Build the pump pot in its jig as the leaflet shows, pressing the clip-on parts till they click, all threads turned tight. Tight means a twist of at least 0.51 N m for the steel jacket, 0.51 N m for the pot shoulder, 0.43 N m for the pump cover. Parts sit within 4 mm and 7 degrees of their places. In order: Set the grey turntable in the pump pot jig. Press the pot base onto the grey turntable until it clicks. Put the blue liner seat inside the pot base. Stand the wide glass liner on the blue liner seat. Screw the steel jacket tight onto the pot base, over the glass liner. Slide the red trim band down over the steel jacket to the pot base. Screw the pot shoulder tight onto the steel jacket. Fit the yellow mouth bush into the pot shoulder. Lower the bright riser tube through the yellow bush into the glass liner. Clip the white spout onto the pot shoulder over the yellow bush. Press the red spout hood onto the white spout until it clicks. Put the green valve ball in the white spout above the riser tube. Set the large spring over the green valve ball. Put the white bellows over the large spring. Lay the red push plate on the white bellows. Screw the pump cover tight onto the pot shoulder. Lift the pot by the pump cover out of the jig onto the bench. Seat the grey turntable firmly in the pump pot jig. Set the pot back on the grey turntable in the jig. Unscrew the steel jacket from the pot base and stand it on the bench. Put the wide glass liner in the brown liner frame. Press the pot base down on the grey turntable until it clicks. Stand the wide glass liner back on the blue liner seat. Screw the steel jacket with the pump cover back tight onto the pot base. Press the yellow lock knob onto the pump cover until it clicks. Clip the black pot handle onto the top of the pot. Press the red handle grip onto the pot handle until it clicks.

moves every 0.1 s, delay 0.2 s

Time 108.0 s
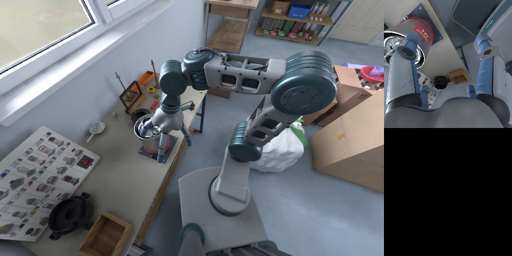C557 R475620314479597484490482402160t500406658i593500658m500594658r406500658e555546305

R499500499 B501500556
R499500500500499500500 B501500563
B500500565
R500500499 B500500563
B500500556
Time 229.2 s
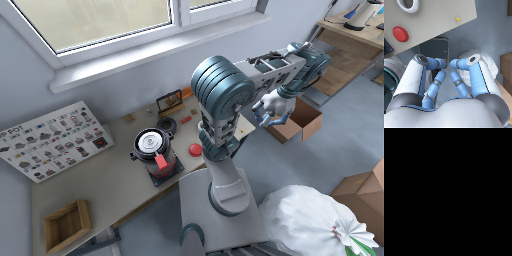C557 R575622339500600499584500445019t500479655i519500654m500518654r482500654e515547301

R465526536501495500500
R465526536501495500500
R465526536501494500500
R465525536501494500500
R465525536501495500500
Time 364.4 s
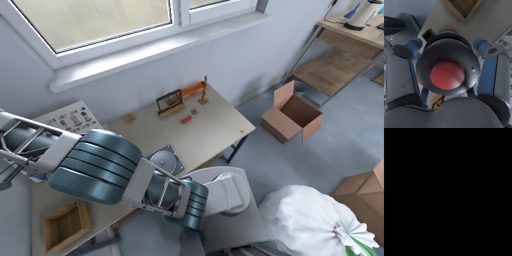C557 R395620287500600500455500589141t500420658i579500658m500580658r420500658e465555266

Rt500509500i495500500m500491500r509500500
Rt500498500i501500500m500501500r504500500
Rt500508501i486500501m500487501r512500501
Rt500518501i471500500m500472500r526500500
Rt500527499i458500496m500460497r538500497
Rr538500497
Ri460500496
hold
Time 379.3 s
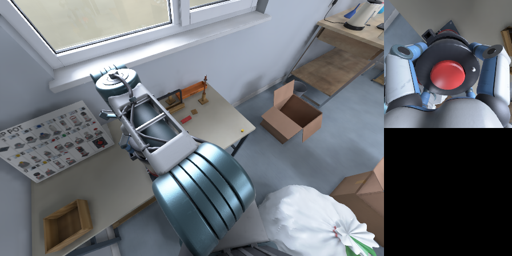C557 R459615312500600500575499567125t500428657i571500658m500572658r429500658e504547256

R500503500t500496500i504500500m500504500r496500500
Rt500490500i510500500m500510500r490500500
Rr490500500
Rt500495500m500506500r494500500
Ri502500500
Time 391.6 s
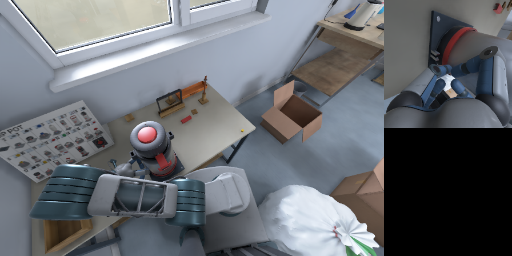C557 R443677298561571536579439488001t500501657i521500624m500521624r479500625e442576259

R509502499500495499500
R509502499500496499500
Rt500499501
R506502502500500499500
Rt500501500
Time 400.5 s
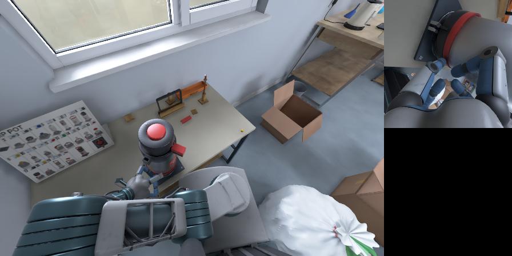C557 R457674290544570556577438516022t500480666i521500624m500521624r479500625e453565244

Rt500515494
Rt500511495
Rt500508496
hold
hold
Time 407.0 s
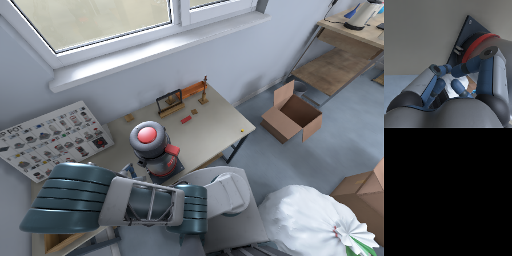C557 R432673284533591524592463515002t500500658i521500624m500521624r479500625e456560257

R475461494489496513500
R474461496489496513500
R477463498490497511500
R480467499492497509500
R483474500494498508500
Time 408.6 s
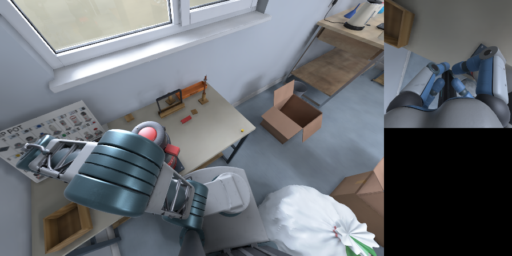C557 R413644280500600500596500529040t500475666i534500643m500534643r466500643e476549263

Rt500472491i528500498m500527498r472500498
Rr489500498
Rm500504499
R500497500
R501486501500502500500
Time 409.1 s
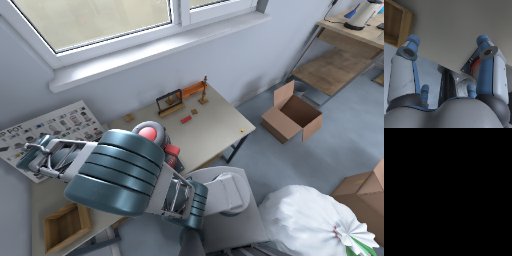C557 R413644280500600500596500529160t500407658i593500658m500592658r407500658e476549263

R502473502500504500500
R504461504500508500500
R507453507500511500500
R512450512499513500500
R516450516499514499500
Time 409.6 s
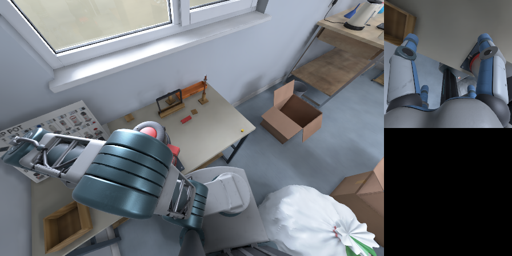C557 R414631281499600501598501521160t500406658i594500658m500594658r406500657e483547262

R520453521500514499500
R523456524500513499500e512498501
R527460527500509499500e511499502
R529464529499504499500e510499504
R530467532e509499507
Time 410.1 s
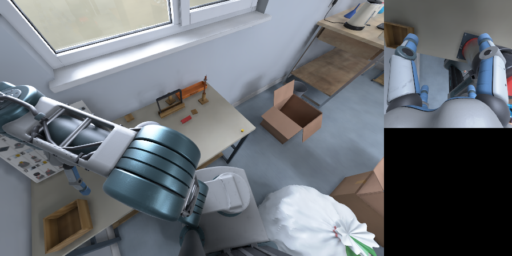C557 R424606291499600500600501497160t500406658i594500658m500594658r406500657e491546262

R530470531500501499500e508500509
R528476529e506500509
R525482526500500499500
R519492520
R514501515
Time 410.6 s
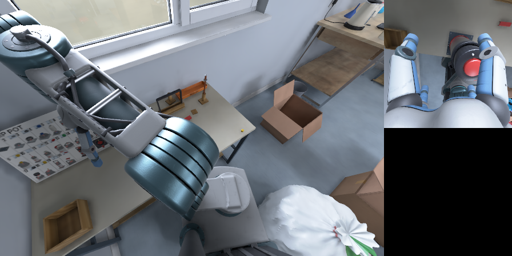C557 R439590307499600500600501495160t500406658i594500658m500594658r406500657e495546266

R508503508
hold
hold
hold
B500500497
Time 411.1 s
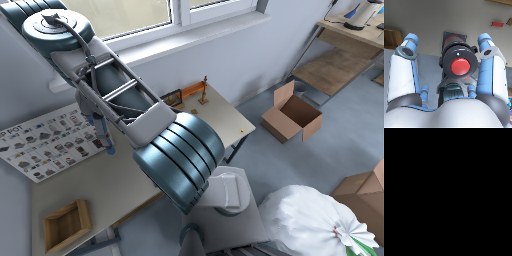C557 R444589312500600500600500495160t500406658i594500658m500594658r406500657e497546267

B500500488
B500500474
R501500501 B500500460
R501500502 B500500449
B500500440
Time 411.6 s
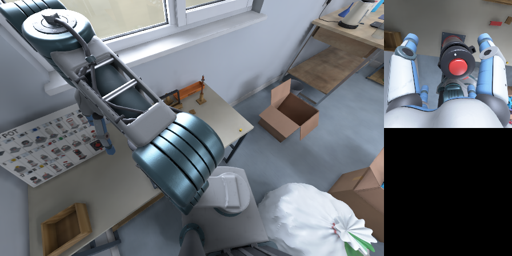C557 R444589312500600500600500495160t500406658i594500658m500594658r406500657e497546268

B500500433
B500500428
B500500426
B500500427
B500500430
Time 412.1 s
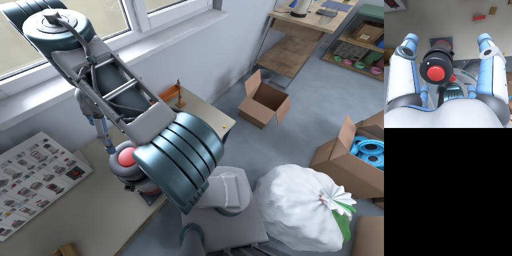C557 R444589312500600500600500495160t500406658i594500658m500594658r406500657e497546268

B500500435
B500500443
B500500453
B500500464
B500500477
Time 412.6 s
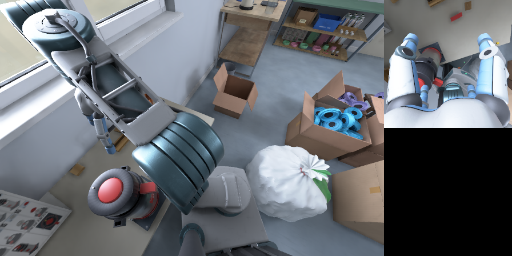C557 R444589312500600500600500495160t500406658i594500658m500594658r406500657e497546268

R500500499 B499500491
B494500499
B485500501
R500499498 B473500501
B462500500
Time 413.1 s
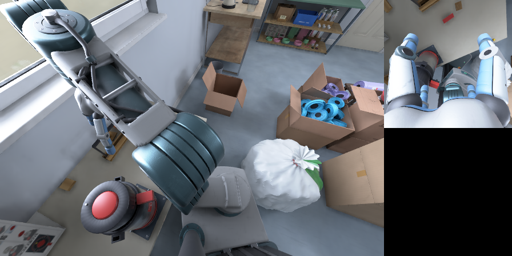C557 R444590312500600500600500495160t500406658i594500658m500594658r406500657e497546265

B452500500
B445500500
B440500500
B437500500
B436500499
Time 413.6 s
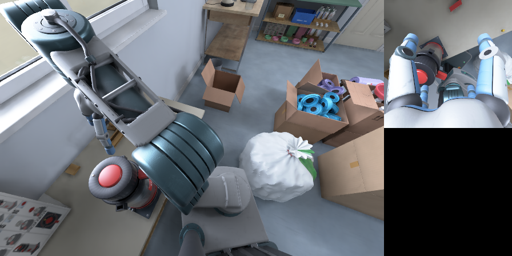C557 R444589312500600500600500495160t500406658i594500658m500594658r406500657e497546264

B438500499
B443500500
B449500500
B457500500
B467500500
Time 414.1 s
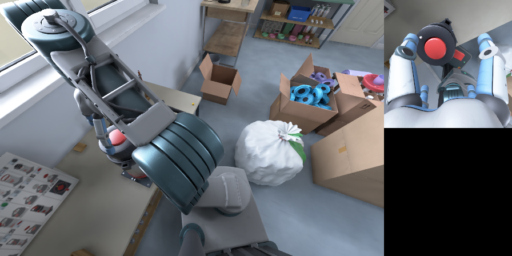C557 R444589312500600500600500495160t500406658i594500658m500594658r406500657e497546265

B478500500
B490500500
B497500506
B498500518
B496500533
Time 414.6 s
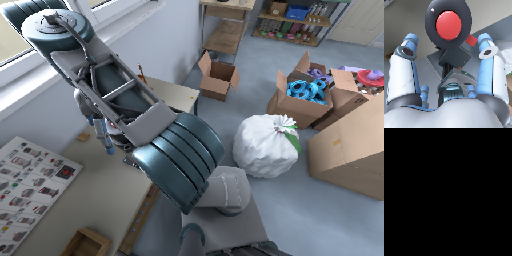C557 R444589312500600500600500495160t500406658i594500658m500594658r406500657e496546267

B494500547
R500500498 B492500558
R500500499 B491499565
B491499570
B490499571
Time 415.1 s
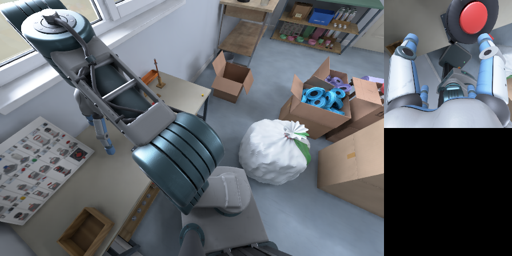C557 R444590312500600500600500495160t500406658i594500658m500594658r406500657e496546265

B490499569
B491499565
B492499557
B493500546
B495500534
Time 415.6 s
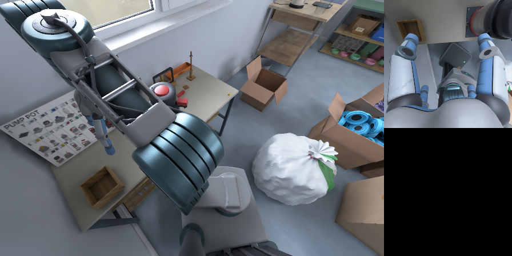C557 R444589312500600500600500495160t500406658i594500658m500594658r406500657e496546266

B497500521
hold
R501500502
hold
hold
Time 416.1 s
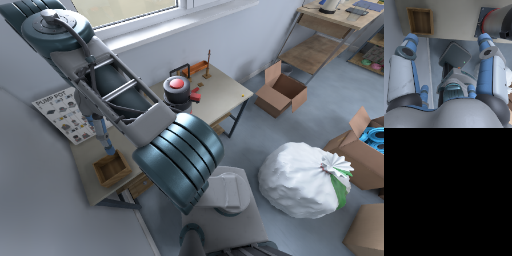C557 R444589312500600500600500495160t500406658i594500658m500594658r406500657e497546267

hold
R507500513500502500500t500505500i495500500m500495500r505500500
R514501527500504500500
R521502540500511500500
R525502547500517500500t500504500i496500500m500496500r504500500
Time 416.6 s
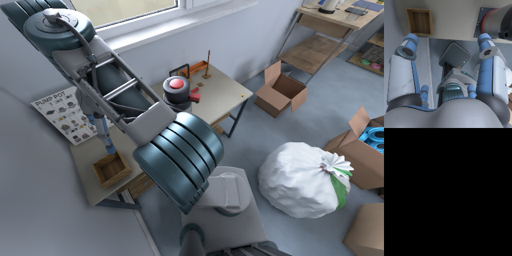C557 R446589316500600500600500493160t500409658i591500658m500591658r409500658e496546270

R527503550500521500500t500504500i496500500m500496500r504500500
R528503552500523500500t500501500i499500500m500499500r501500500
R528503552501523500500t500510502i485500503m500485503r516500503
R527504552501522500500t500501500i499500500m500499500r501500500
R528505552500523500500t500510502i486500503m500485503r515500503
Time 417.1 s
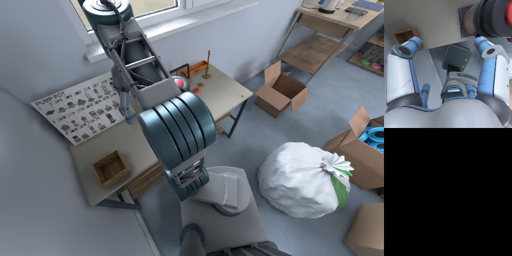C557 R460591341500600499591500459152t500414658i586500658m500586658r414500658e494546283

R528505552500523499500t500496499i505500498m500505498r494500498
R527506551501522499500m500505498r495500498
R526507549501521500500t500494498
R523509543501517500500
R519511536501511500500
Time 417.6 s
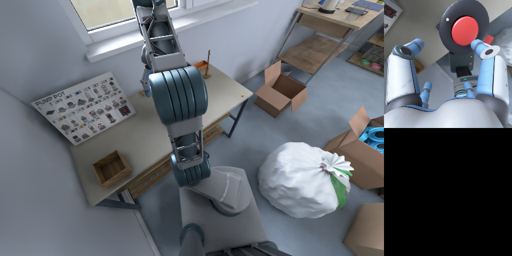C557 R475594369500600499566499425146t500417658i582500658m500582658r418500658e495549305

R513513523501506500500
R507514512
R503510505
hold
hold
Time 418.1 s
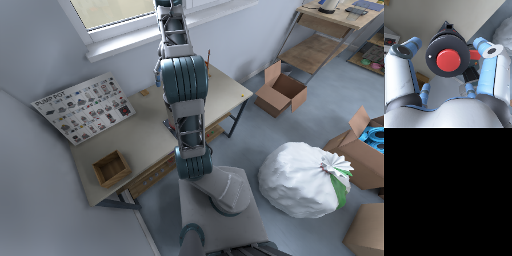C557 R482600383500600500554500416150t500415657i584500658m500584658r416500657e496551314

hold
hold
R500510500
R499521500e494503497
R499526501e486510497
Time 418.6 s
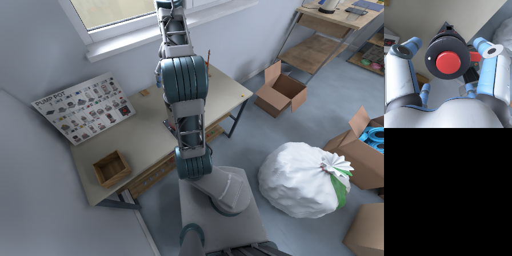C557 R482601383500600500555500416150t500415657i584500658m500584658r416500657e496551314

R499526500500500500500e480516499
R500522500e484520499
R501520499e490515498
R502512499e497506497
Re499500498
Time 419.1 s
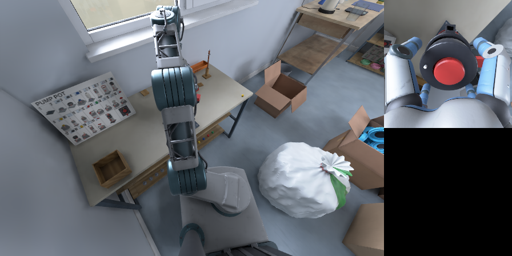C557 R482613383499600499555500416150t500415657i584500658m500584658r416500657e489559313

R500501500
hold
hold
hold
hold
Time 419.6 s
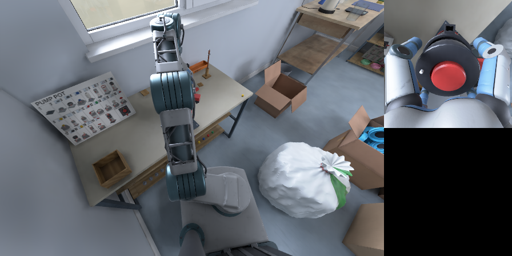C557 R482615383500600500555500416150t500415657i584500658m500584658r416500657e489559313

R499500499
hold
hold
R500499500
hold
hold
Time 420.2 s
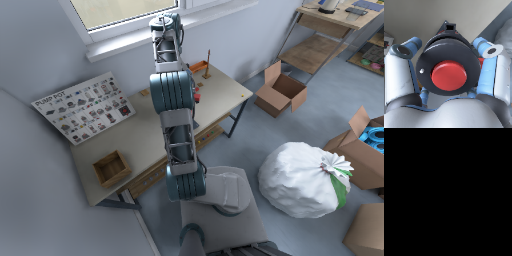C557 R482615383500600500555500416150t500415657i584500658m500584658r416500657e489559312

Rt500512500i489500500m500488500r512500500
hold
Rt500512500i489500500m500488500r512500500
Ri489500500m500490500r510500500
Rt500501500i501500500m500500499r505500500
R500500500t500505501i494500501m500493501r507500501
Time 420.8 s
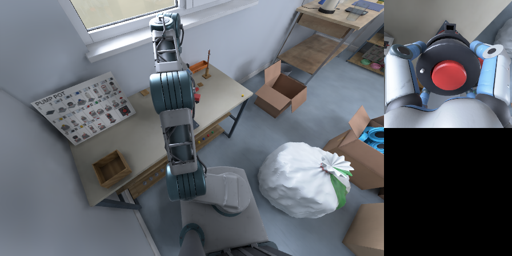C557 R482615383500600500555500416128t500427657i574500658m500573657r427500657e489559312

Rt500515501i479500501m500478501r521500501
Rt500525499i463500498m500463498r535500498
Rt500527499i460500497m500460497r539500497
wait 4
R501500500
hold
hold
R501501500500492500500
R501500500500483500500
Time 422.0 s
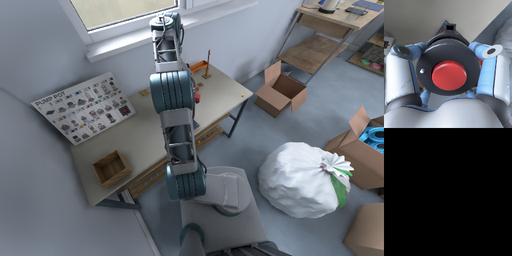C557 R482615383500600500555500416123t500429657i572500658m500572658r429500658e489559312

R500500500500474500500
R500500500500466500500e503505499
R501500500500456500500
R501499500500448500500
R501500501500445500500
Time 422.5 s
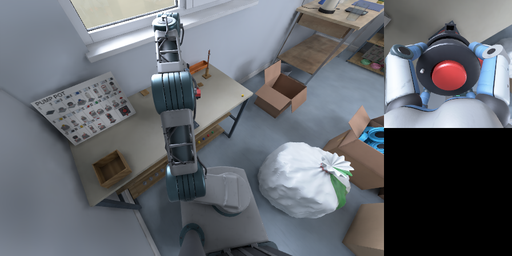C557 R482615383500600500586500449123t500429657i572500658m500572658r429500658e491560312

R500500500500445500500
R500499500500445500500
R500500501500445500500
R501500500500445501500
R500499500500445501500
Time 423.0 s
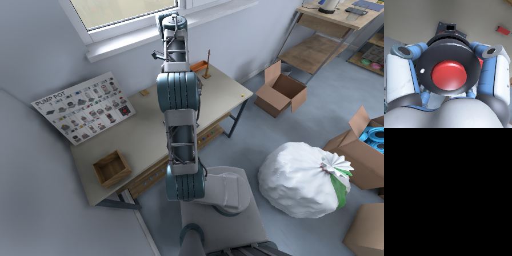C557 R482615383501600500588500548123t500429657i572500658m500571658r429500658e494559314

R500500501500445500500
R500500500500445500500
R500499500500446500500
R500500500500446500500
R500500500500445500500
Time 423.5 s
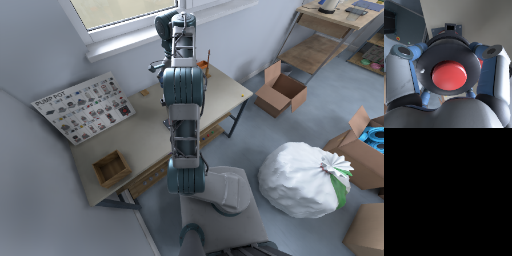C557 R482615383500600500503500600123t500429657i572500658m500572658r429500658e497559319

R500499500500445500500
R500500500499445500500e504498509
R500500500499445500500e502499504
R500499500500445500500m501461496e501500501
R500499500500445500500m501461496e500500499
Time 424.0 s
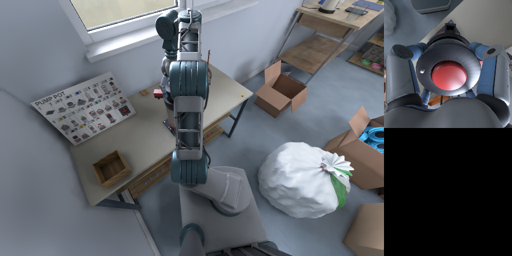C557 R482615383500600500415500553123t500429657i572500658m500572658r429500658e499558323

R500500499500445500500m501461496e500500500
R500500499500445500500i461501497m501461497e500500500
R500499500500445500500i461501497m501461497e500500500
R500499500500445500500i461501497m501461496r538501496e500500500
R500500500500445500500i461501497m502461496r538501496e500500500
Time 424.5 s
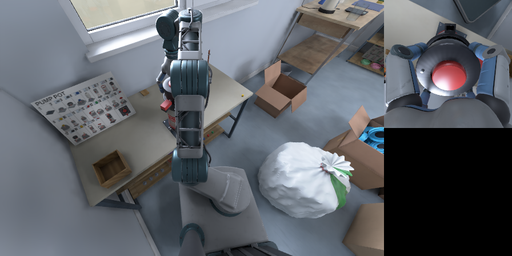C557 R482614383500600500411500454123t500429657i572500658m500572658r429500658e499558324

R501499499500447500500i461501497m502461496r538501496e500500498
R501499500500460500500i461501497m502461497
R500500500500475500500i461501497m502461497e499501499
R500500500500489500500i461501497m502461497
R500500499500497500500i461501497m502461497
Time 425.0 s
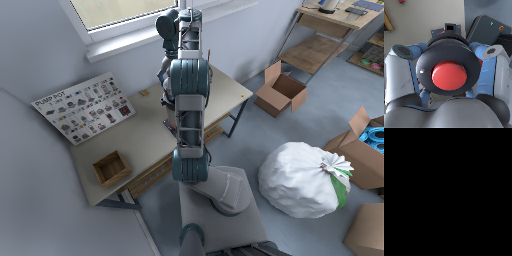C557 R482614383500600500480500402123t500429657i572500658m500572658r429500658e500558324

Ri461501497m502461496r538501496
Ri461501497m502461496r538501496
Rt500519500i470501499m501470499r529501499
Rt500506501i490500501m500490501r510500501
Rt500499500i501500500m500501500r499500500
Rt500497500i503500500m500503500r497500500
Rt500495500i505500500m500505500r495500500
Rt500489500i511500500m500511500r489500500
Ri509500500m500509500
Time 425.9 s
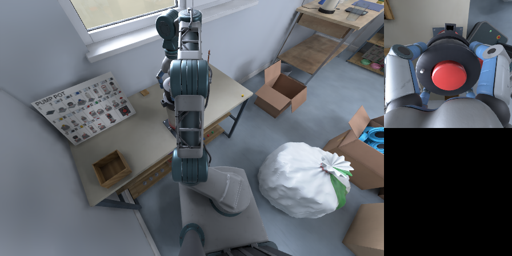C557 R482614383500600500486500401129t500426657i575500658m500574658r427500658e499558323

R500499500t500494500i504500500m500505500r494500500
R500499500500504500500t500499500
R500500500500523500500t500501500
R500501500500544500500
R500501500500553500500
